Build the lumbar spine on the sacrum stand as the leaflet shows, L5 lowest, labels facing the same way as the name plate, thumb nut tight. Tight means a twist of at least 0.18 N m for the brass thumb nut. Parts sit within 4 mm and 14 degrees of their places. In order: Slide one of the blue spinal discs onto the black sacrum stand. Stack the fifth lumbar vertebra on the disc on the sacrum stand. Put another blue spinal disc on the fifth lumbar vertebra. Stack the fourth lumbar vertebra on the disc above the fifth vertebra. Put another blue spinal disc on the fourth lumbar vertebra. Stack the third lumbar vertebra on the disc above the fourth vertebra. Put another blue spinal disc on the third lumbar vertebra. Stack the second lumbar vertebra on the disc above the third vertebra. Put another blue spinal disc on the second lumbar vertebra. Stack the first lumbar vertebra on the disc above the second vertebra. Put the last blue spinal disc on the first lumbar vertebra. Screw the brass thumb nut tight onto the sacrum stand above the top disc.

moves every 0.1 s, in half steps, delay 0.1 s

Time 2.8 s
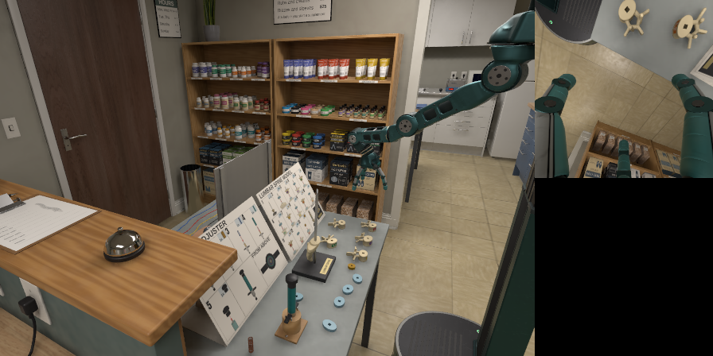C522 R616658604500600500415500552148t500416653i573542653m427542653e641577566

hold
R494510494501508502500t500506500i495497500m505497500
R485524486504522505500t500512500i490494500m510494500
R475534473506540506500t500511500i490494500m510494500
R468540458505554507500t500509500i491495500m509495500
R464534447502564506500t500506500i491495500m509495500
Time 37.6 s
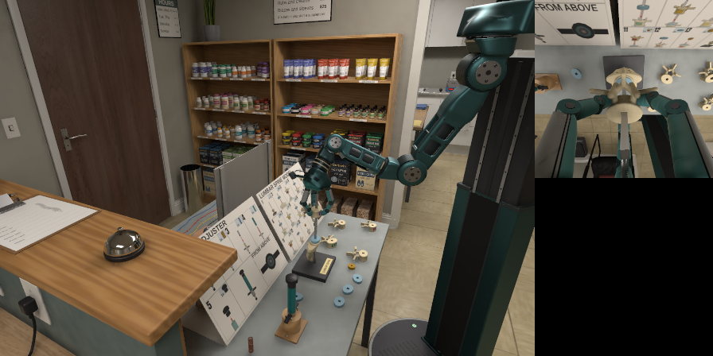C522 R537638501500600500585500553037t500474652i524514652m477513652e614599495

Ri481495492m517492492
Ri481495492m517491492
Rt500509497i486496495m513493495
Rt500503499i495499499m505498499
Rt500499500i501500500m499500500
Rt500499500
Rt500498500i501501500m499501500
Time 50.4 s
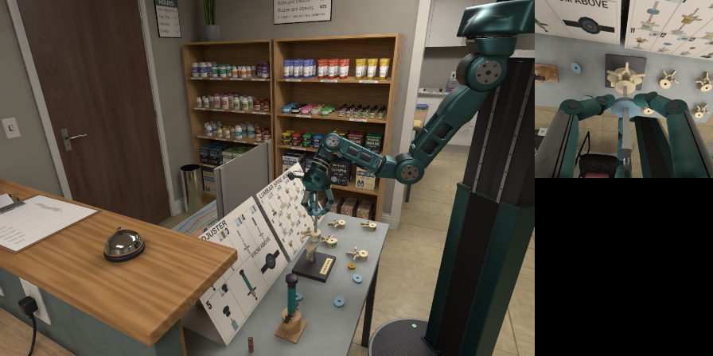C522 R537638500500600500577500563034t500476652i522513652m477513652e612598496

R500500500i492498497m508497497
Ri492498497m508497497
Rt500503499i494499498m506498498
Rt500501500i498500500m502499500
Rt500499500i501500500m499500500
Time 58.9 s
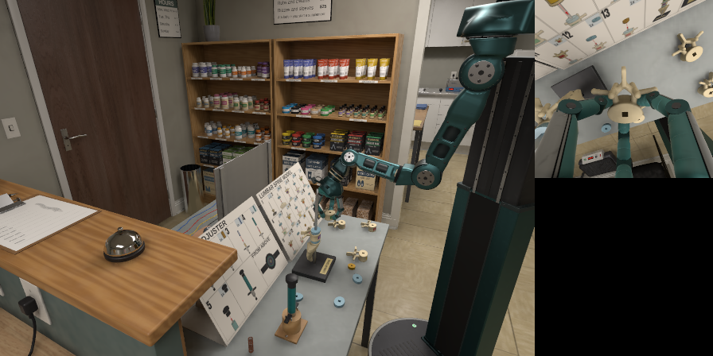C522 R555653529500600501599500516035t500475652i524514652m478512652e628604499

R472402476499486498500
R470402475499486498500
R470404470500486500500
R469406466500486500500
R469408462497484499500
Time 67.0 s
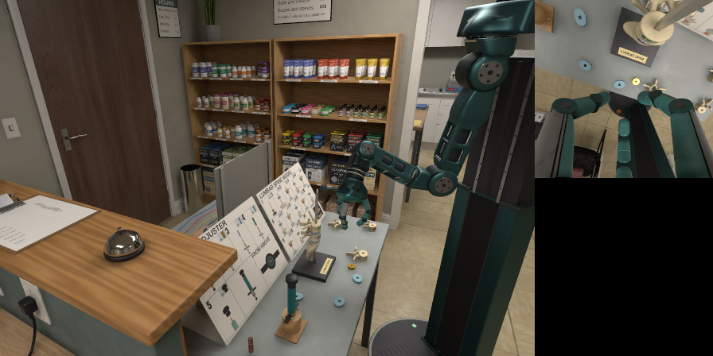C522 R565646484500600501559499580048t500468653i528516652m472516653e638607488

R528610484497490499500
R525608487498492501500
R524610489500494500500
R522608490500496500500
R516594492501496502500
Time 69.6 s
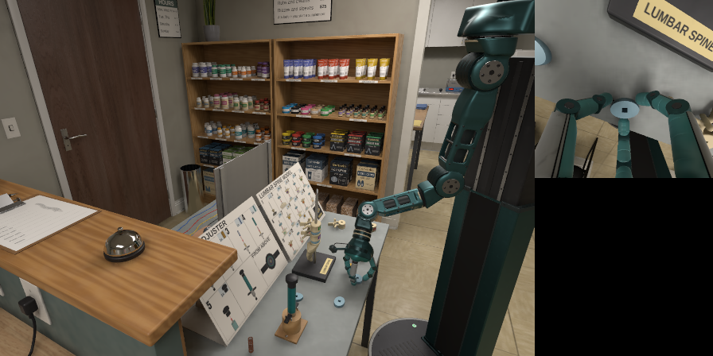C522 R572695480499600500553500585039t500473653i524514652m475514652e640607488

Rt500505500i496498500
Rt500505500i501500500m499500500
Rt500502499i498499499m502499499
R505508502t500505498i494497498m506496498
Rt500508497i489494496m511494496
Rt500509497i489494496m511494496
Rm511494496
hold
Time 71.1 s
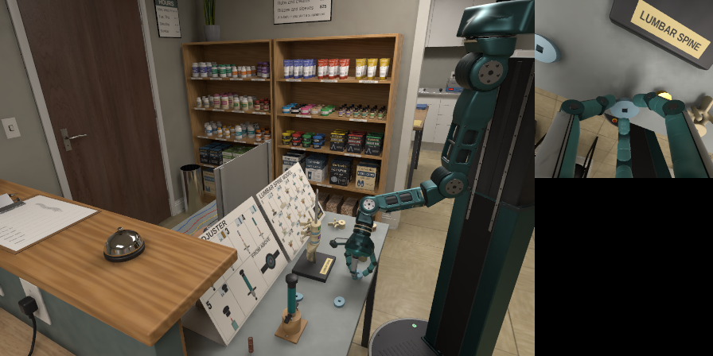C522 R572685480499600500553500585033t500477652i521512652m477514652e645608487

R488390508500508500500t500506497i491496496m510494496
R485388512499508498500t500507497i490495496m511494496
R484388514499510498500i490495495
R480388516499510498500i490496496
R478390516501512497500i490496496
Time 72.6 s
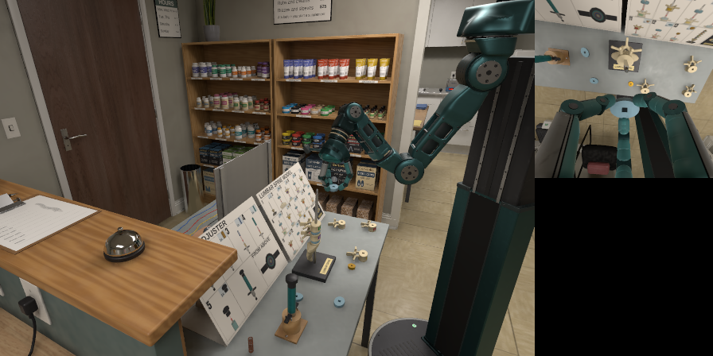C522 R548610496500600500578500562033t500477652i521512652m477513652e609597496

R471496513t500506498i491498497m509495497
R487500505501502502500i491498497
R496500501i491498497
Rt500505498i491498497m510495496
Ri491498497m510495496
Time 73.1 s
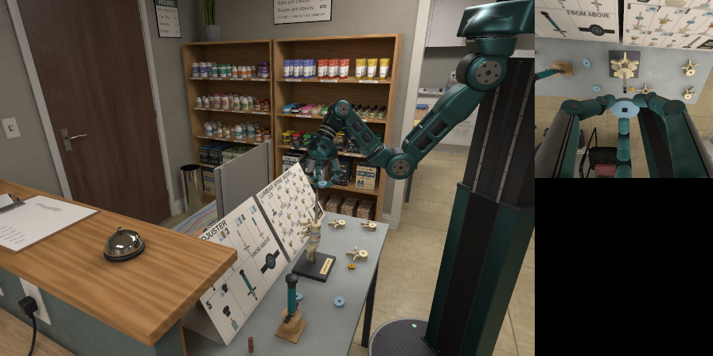C522 R541609499500600500581500558033t500477652i521512652m477514652e604594497

R498502501i491498497m510495496
R489504504i491498497m510495496
R480508509i491498497m510495496
R480512509i491498497m510495496
R486514507500502500500i491498497m510495496
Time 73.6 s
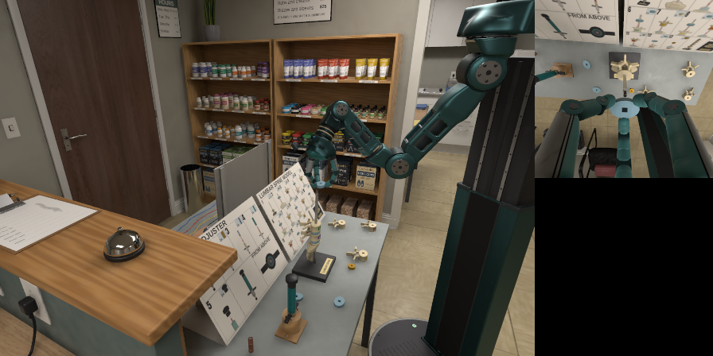C522 R538610500500600500581500558033t500477652i521512652m477513652e603593498

R495512504i491498497m510495496
R498510501i491498497m510495496
R500510500i491498497m510495496
R500510500i491498497m510495496
R502510499i491498497m510495496
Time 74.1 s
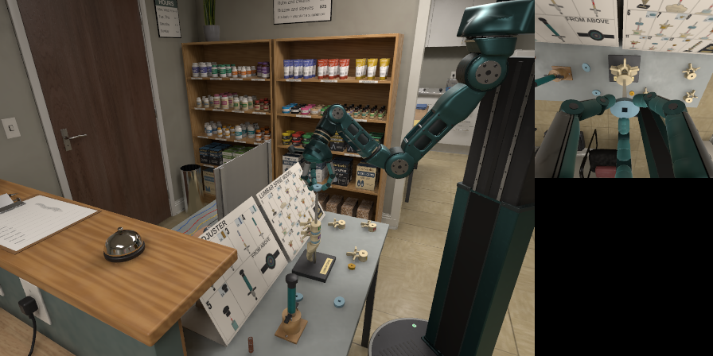C522 R537613501500600500582500558033t500477652i521512652m477513652e604594498

R502512499i491498497m510495496
Ri491498497m510495496
Ri491498497m510495496
Ri491498497m510495496
Ri491498497m511495496
R498500501i491498497m511495496
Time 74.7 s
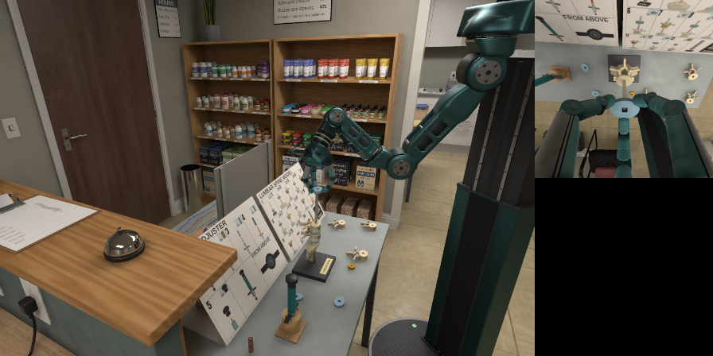C522 R537615500500600500582500558033t500477652i521512652m477513652e605594498

R498508501i491498497m511495496
R500518500i491499497m511495496
R502522499t500504498i491499497m511495496
R502524499i491499497m511495496
R500536500i491499497m511495496
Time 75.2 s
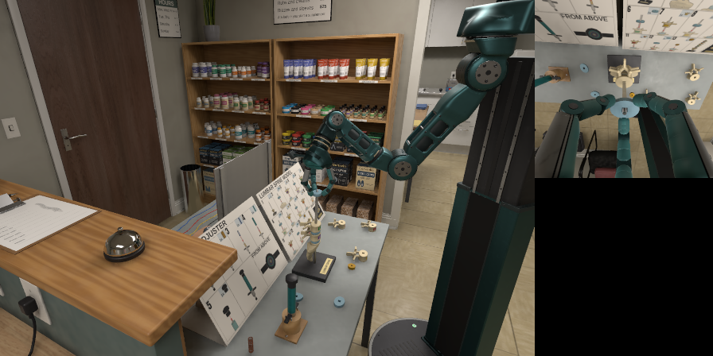C522 R537619501500600500582500558033t500477652i521512652m477513652e607595497

R500550500i491499497m511495496
R500556500t500505498i490498496m511495495
R502556499i490498496m511495495
R502550499i490498496m511495495
R500540500t500506498i489498496m512495495
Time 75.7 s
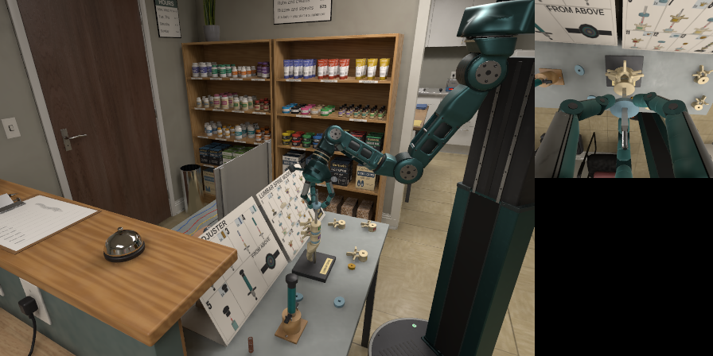C522 R537632501500600500582500558033t500476652i521512652m477513652e611598496

R499532498i489498496m512494495
R501524497i489498496m512494495
R502514499i489498496m511495496
Ri489498496m512494496
Rt500505498i490499497m510495496
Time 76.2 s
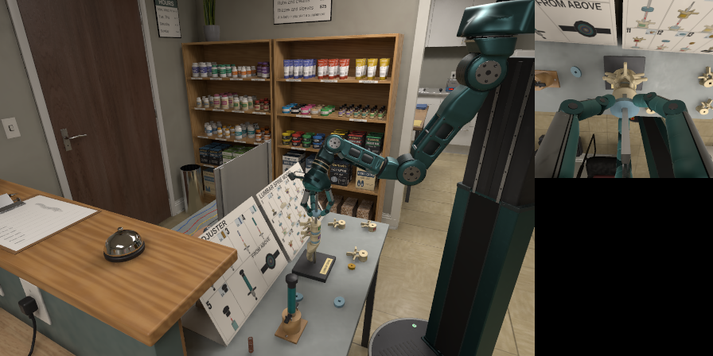C522 R537638501500600500582500558033t500477652i521512652m477513652e613599496

Rt500503499i492499498m509496497
Ri492499498m510496496
Ri492499497m510495496
Ri492499497m510496496
Ri492499497m510496496
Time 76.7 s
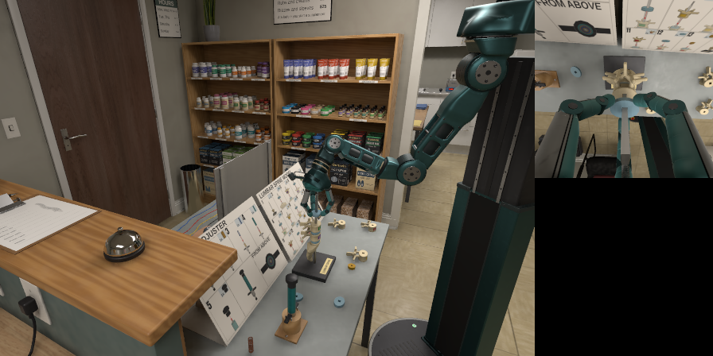C522 R537638501500600500582500558033t500476652i521512652m477513652e613599496

Ri492499497m510496496
Ri492499498m510496497
Ri492499498m510496497
Ri492499498m510496497
Rt500502499i496500498m505498498
Rt500499500i500500499m500500499
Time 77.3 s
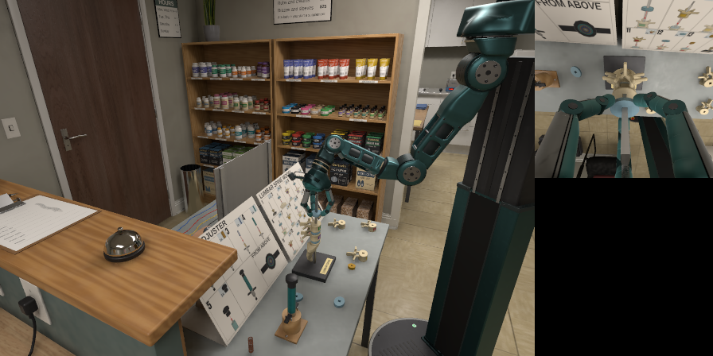C522 R537638501500600500582500558033t500476652i521512652m477513652e613599496

Ri501500500m499500500
Rt500498500i501501500m499501500
Rt500498500i502501500m498501500
Rt500497500i502501500m498501500
Rt500497500i503502500m498501500
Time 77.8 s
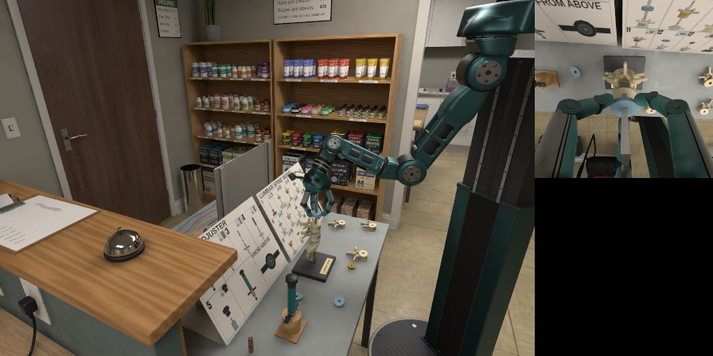C522 R537638500500600500582500558039t500473652i524514652m475515652e613599496

Rt500496500
hold
hold
R500484500
R500458500i501501500
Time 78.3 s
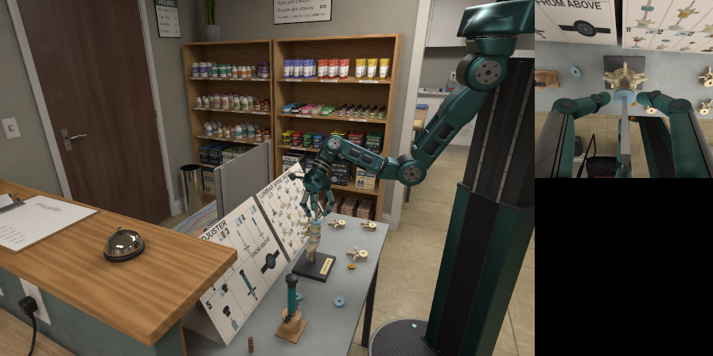C522 R537637500500600500582500558045t500469652i526515652m474515652e613599496

R499426498
R499404498
R500398500
R500404500
R500432500
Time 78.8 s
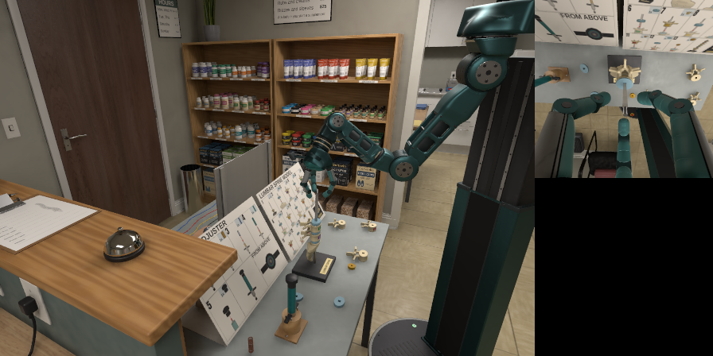C522 R537614500499600500582501558045t500469652i527516652m473515652e605594497

R500468500
R500492500
hold
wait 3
R498500501
hold
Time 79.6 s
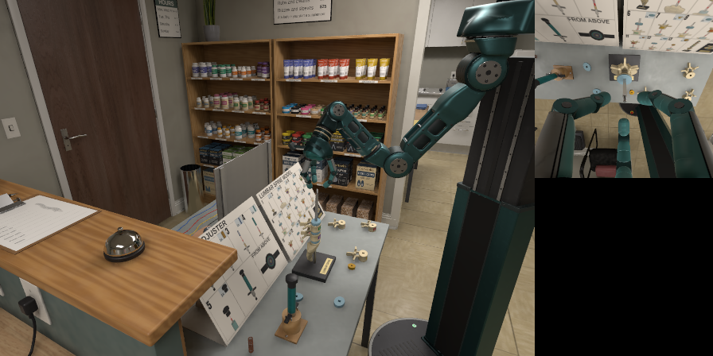C522 R537610500500600500582500558046t500469652i527516652m473515652e603593498

R498500501
hold
hold
R518488496501496502500t500497500i502501500m497502500
R537478491501492502500
R562492490501488502500
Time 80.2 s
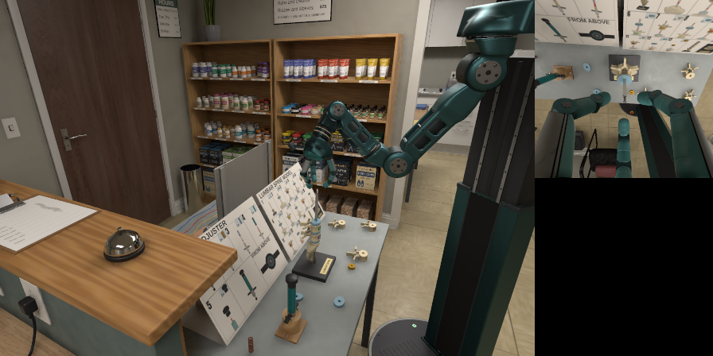C522 R538610500499600500581500558047t500468652i528516652m473516652e603593498

R582516492498486501500
R587546499497490499500
R577564507499492496500
R564578513
R557584516
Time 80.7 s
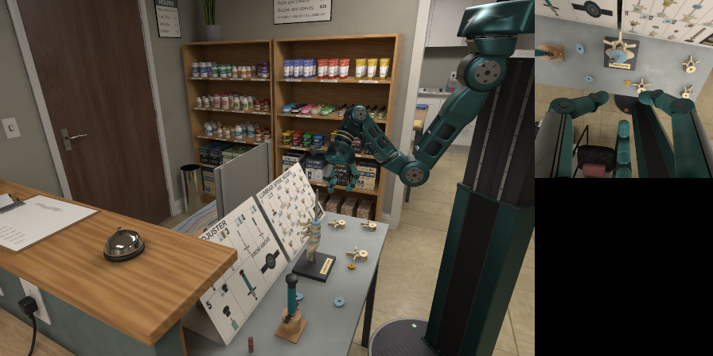C522 R558618499499600500575501566051t500466652i529517652m470517652e623603495

R553588517
R553588517
R549588519
R549590519502500499500
R545592518
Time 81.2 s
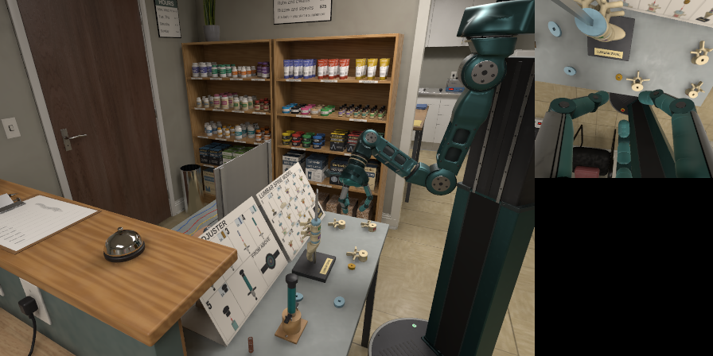C522 R571638503500600499575501566051t500466652i529517652m470517652e639607491

R543592519
R541592519500502500500
R540592517
R538594516502502499500
R535592515502502499500
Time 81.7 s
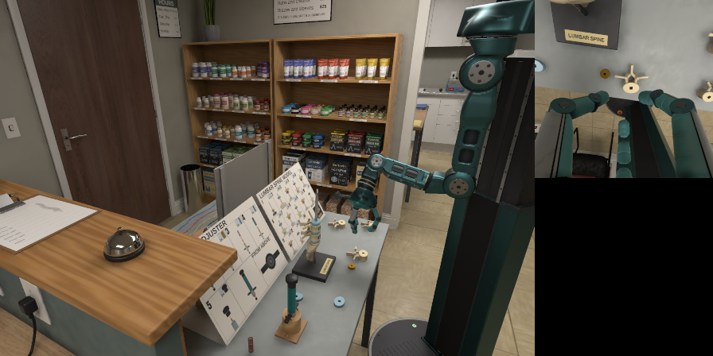C522 R583665509500600499575500566051t500466652i529517652m470517652e652608485

R526582512
R515566505501502502500
R505546502
R503528501
R500512500
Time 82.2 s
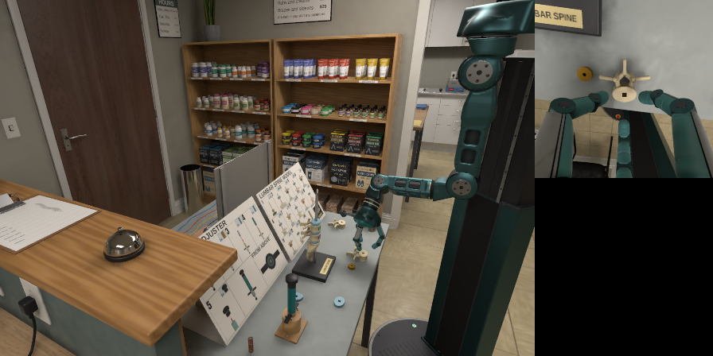C522 R588682511500600500576500565051t500466652i529517652m470517652e653608484

R500504500
hold
hold
R498512501
R498526501
R500534500
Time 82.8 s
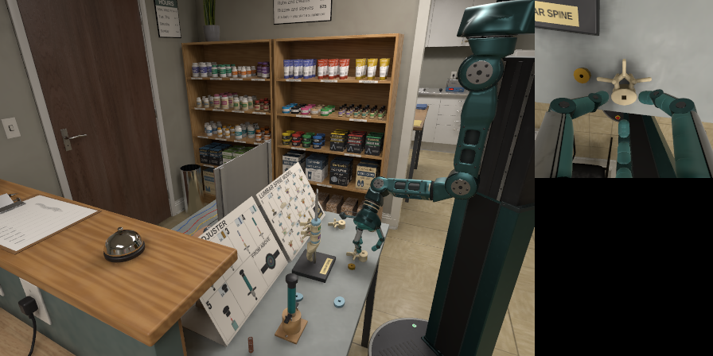C522 R588684511500600500576500565051t500466652i529517652m470517652e652608485

R500534500
R500532500
R500526500
R500516500
R500510500
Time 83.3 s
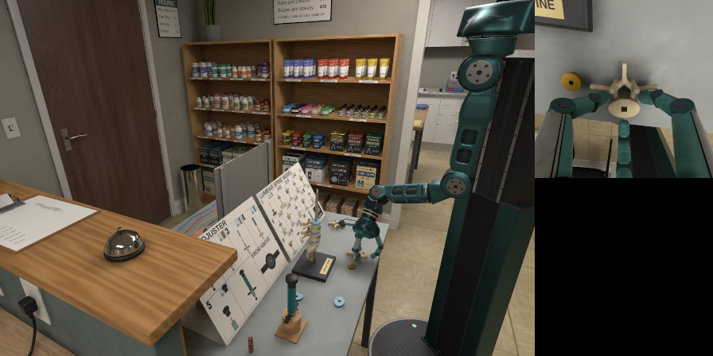C522 R587693511500600500576500565051t500466652i529517652m470517652e650608487

hold
hold
hold
Rt500505500i497498500m504498500
hold
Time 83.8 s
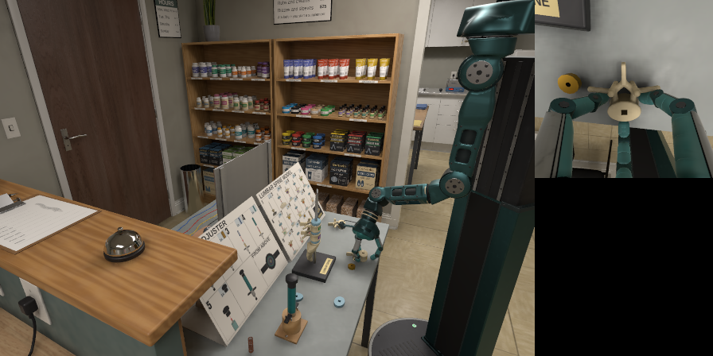C522 R587694511500600500576500565050t500467652i529517652m471517652e649608487

Rt500505500i497498500
Rt500505500i497498500m503498500
Rt500505500i497498500m503498500
Rt500502500i496498500m503498500
Rt500499500i501500500m503498500
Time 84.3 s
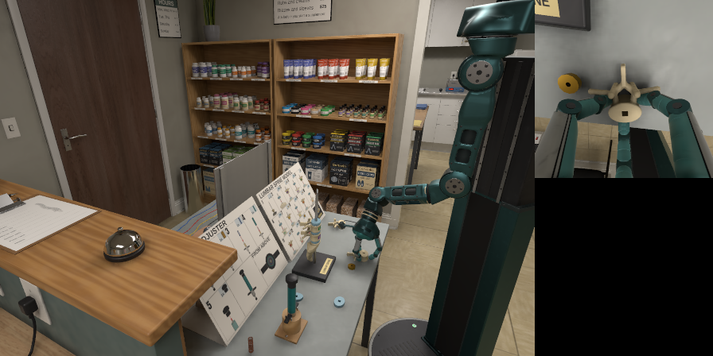C522 R587694511500600500576500565039t500473653i525515652m476514652e649608487

Rm503498501
Rm503498501
Rm504498500
Rt500503499i497498499m503498498
Rt500507498i492495498m507496497
Rt500510497i488493496m511494495
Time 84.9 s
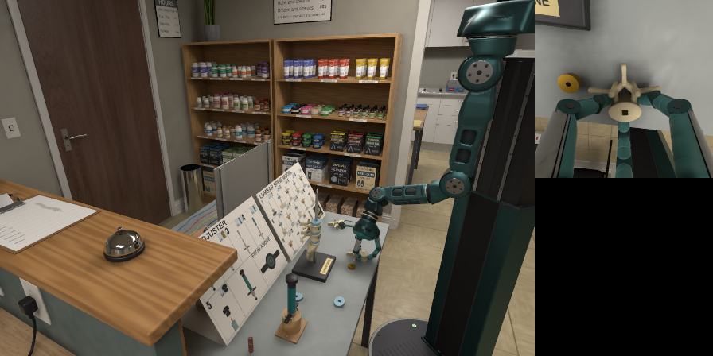C522 R587694511500600500576500565037t500473652i526515652m479512653e649608487

Rt500509497m512493495
hold
Ri489494496
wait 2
R500492500
R500480500
R500456500
R496434501
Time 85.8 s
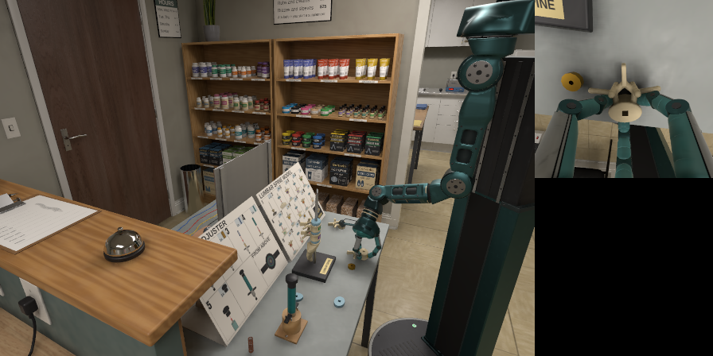C522 R587691511500600500576500565035t500474652i525514652m480512652e650608486

R488412502500502500500
R480396505499506498500t500510496i487493495m513493494
R473390508499506498500t500511496i485492494m514492493
R467390508500506500500t500512495i483492493m516491492
R464392506500508500500i484492493
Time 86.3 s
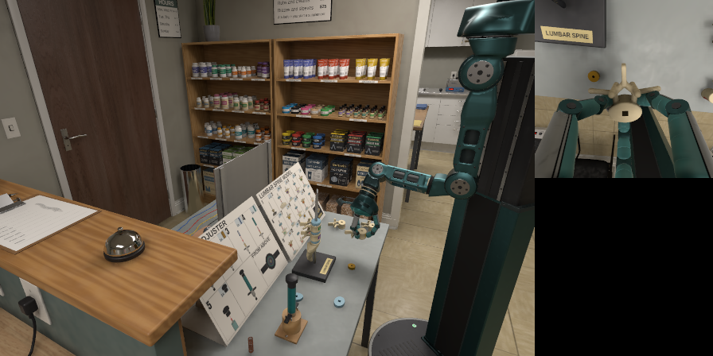C522 R582664512500600500579500562034t500475652i524514652m480512652e651608486

R462392505499508498500i484492493
R458392507499508498500i484492493
R455394505500508500500i484492493
R455396503500510500500i484492493
R451396500500510500500t500507497i488495496m511494495
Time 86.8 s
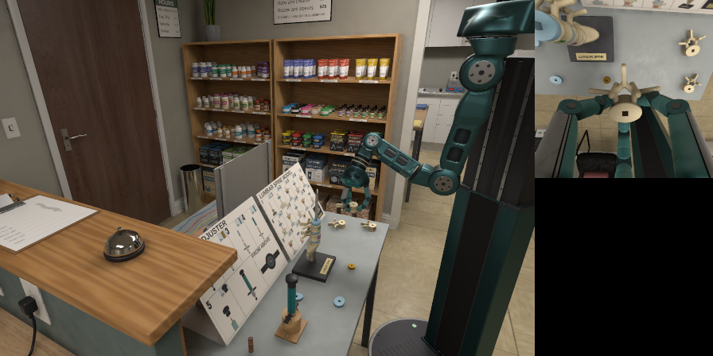C522 R573638513500600501583500556034t500475652i524514652m480512652e641607492

R446398498500508500500i488495496
R441400496500506500500i488495496
R437408489498506501500t500508497i488495495
R429416479i488495495
R418436468i488496495
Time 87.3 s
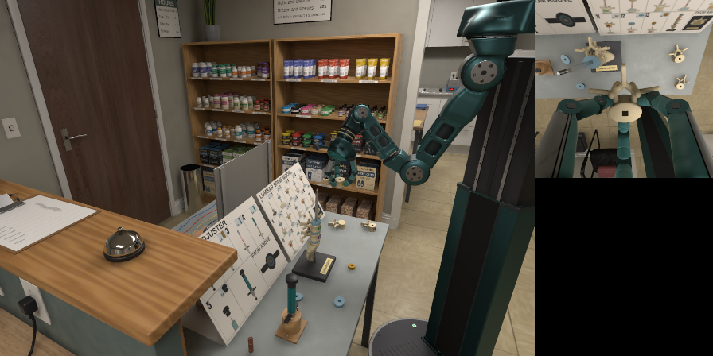C522 R556611511499600500587500550035t500474652i524514652m480512652e615599501

R412458457500498500500i488496495
R426488452500494500500i487495495m512494494
R442508457500492500500t500510496i485494494m514493493
R466518470t500511496i484493494m515492493
R483516483501496502500t500512495i483493493m516491492
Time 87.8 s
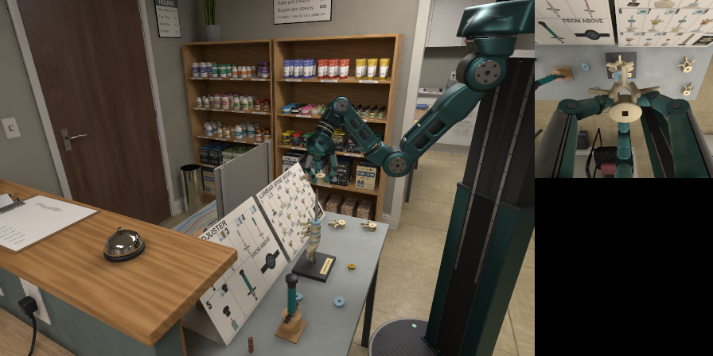C522 R538608501501600500584499554034t500475652i524514652m480512652e602592498

R495512491t500510497i485495495m513493494
Rt500508497i488496496m511494495
Ri488496495
Ri487496495m511494495
Ri487496496
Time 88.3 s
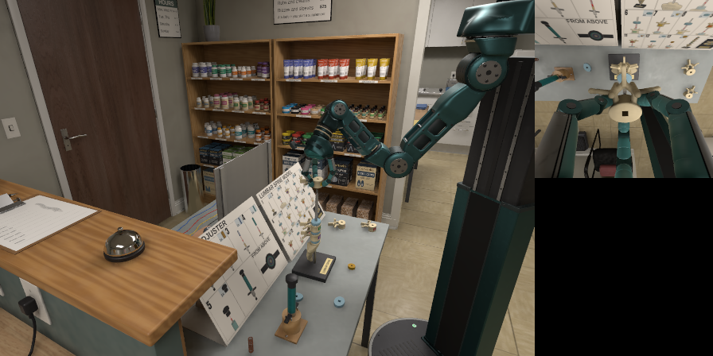C522 R538609500500600500584500555035t500475652i524514652m480512652e603593498

R498502501500502500500i488496496
R499504503i488496496
R500506500500502500500i487496495
R500506500i487496495
R500508500i487496496
R500508500i487497496
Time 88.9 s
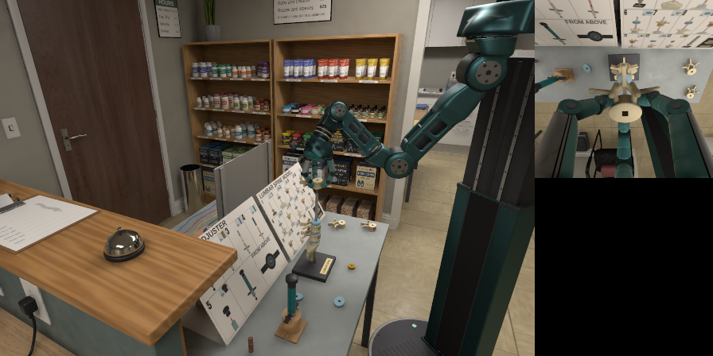C522 R537610500500600500585500553035t500475652i525514652m480512652e603593497

R500510500i487497496m512494495
R500510500t500507497i487497496m512494495
R500510500i487497496m512494495
R500510500i487497496m512494495
Ri487497496m512494495
